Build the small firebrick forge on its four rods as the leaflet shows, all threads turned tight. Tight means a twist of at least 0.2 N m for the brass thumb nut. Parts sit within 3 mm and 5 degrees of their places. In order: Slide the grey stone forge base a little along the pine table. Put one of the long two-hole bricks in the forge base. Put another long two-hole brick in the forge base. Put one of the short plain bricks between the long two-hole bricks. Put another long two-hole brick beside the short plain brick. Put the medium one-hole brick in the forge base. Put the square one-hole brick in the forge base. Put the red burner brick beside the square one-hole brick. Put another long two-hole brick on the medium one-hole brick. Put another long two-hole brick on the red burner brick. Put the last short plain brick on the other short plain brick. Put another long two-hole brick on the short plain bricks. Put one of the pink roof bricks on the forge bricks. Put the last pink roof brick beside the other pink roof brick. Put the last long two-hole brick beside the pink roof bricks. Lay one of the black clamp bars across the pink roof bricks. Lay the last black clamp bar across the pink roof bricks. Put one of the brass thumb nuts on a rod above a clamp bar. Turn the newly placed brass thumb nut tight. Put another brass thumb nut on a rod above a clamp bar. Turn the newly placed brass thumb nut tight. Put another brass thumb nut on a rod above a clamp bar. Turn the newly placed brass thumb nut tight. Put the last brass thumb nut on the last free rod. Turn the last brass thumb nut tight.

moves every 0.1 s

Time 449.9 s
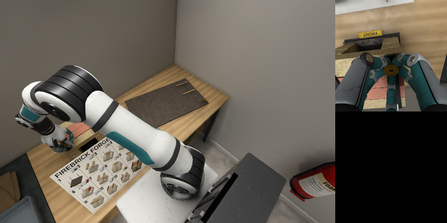C552 R368678336501600500408501539020t500482646i517494645m512514646r490515645l483495646e447557309

R501497500500553501500t500509496i488503494m489491493r505489494l515504492
R501497500500553500500
R501498500500554500500t500510495i488504493m488491492r505488493
R501498500500554500500t500512493i486506491m486489490r506486491l518503490
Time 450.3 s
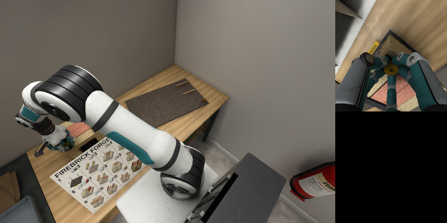C552 R368678336500600500453500588021t500482646i517493646m513514646r491515646l482495646e447557309

R501498500500554500500t500514492i484508490m484488489r507484490l520503489
R501498500501554500500t500515492i483509489m482487488r506482490l521502488
R501497500501554500500i485511490r504481490l521498489
R502497500500553501500t500514492i488515491m483490489r501479490l523494488
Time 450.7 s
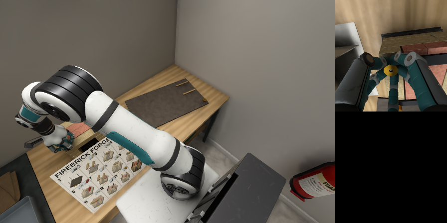C552 R368679336501600500538500592019t500483646i513489644m513512645r496518645l482501646e447557309

R502497500500554501500i489517491m482491489r499477489l523491488
R502497500500554500500i490518491m481492490r497477490l524490488
R502497500500546500500i490520491r496476490l524488488
R502497500501527500500i491521490m479494489r495475489l524487487
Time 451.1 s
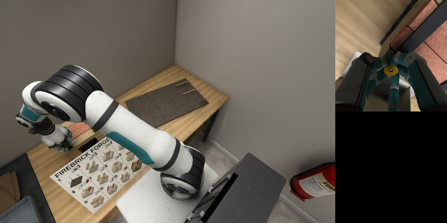C552 R368679336500600500590500544020t500482646i513488644m514511645r497518645l482501646e448557309

hold
R502497500500503500500
Ri491522490m478495489
hold
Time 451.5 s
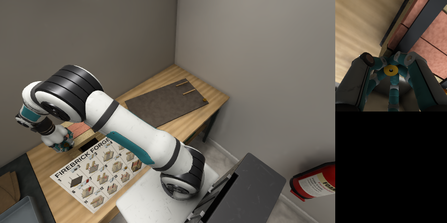C552 R368679336500600500593500537020t500482646i513488644m514511645r496518645l482500646e448557309

hold
Rt501513493i489515492m484492491r500479490l522494489
Rt500505497i496508497m493497497r501493497l509496496
Rt500499500i501500500m500501500r499500500l500499500
Rm500501500r498500500l499499500
Ri501501500r497500500
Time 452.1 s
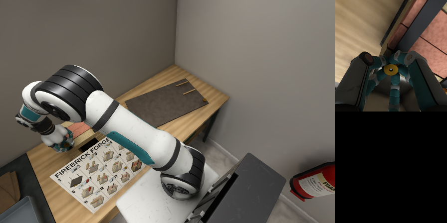C552 R368678336500600500593500536024t500480647i515486645m515512646r497520645l480500646e448557309

Rt500500499i501501500m499501500r498500500l500499500
Rt500498500i502501500m500502500r498501500l499499500
Rt500494500i507501500m502507500r494504501l494496500
Rt500493500i510501501m502509500r491503501l493493500
Rt500496500i509504501m501507501r492501501l495493500
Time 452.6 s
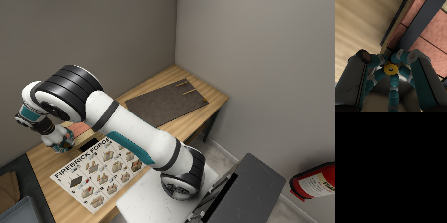C552 R368678336500600500593500536030t500476647i519487645m516516645r493522645l478498646e448557309

Ri505504501r494500501l498495500
Rm499501501r497499501
hold
Rm499500500
hold
R501498500
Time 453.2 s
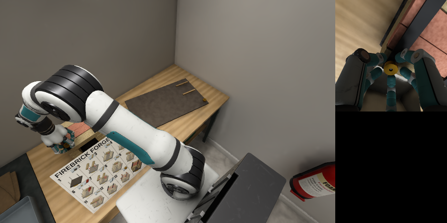C552 R368678336500600500593500536037t500473647i525491646m516521647r485522647l474492646e448557309

R503487501r499500500
R506474503500499500500
R517468511500496500500
R529471521500492500500
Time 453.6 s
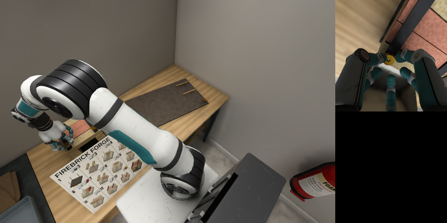C552 R371670338500600500593500538037t500473647i525491646m515521647r484521647l474492646e452552309

R538483529500490500500
R543496532500489500500
R544505533500489500500
R544507533500489500500
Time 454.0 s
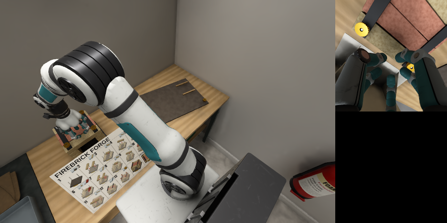C552 R385666349500600500586500550037t500473647i525491646m515521647r484522647l474492646e462546312

R544507533500488500500
R545507533500488500500
R545507533500489500500
R545507533501489499500
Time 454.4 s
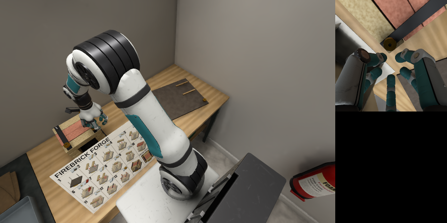C552 R406670365499600499575501566037t500473647i525491646m515521647r484522647l474492646e470543318

R544507533501488499500
R544507532500488500500
R545507532500489500500
R546507531500490500500
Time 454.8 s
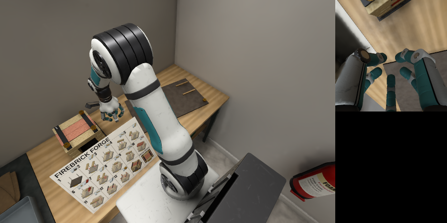C552 R425674379500600500563501578037t500473647i525491646m515521647r484522647l474492646e476543324

R546508530500490500500
R546508530501491499500
R547507529501491499500
R547507528500491500500
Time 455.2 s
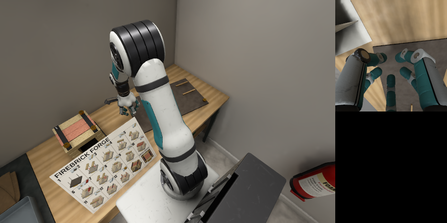C552 R444677392500600500551500586037t500473647i525491646m515521647r484522647l474492646e483543330

R547507528500492500500
R548507527501493500500
R548507526501493499500
R548507525500493499500
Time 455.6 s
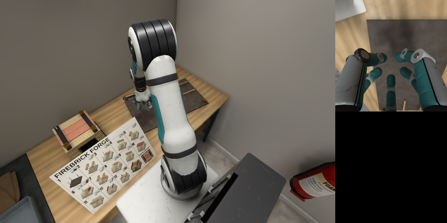C552 R462680402499600500543500590037t500473647i525491646m515521647r484522647l474492646e490545337

R549508524500494500500
R549508524501495500500
R550507523501495500500
R550507522500495499500
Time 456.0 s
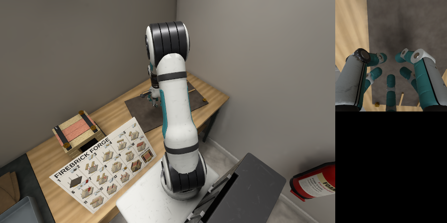C552 R485684414499600500533500594037t500473647i525491646m515521647r484522647l474492646e499549344

R550507521500496499500
R550507521501496499500
R550507520501497500500
R550507519500498500500
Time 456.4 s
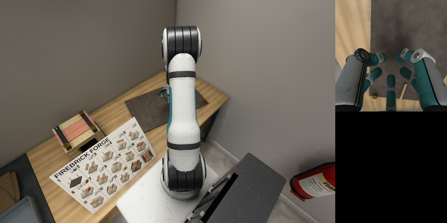C552 R507688423500600500528500596037t500473647i525491646m515521647r484522647l474492646e508554350

R551507518500498500500
R551507518500498499500
R551507518501498499500
R550507517501498499500
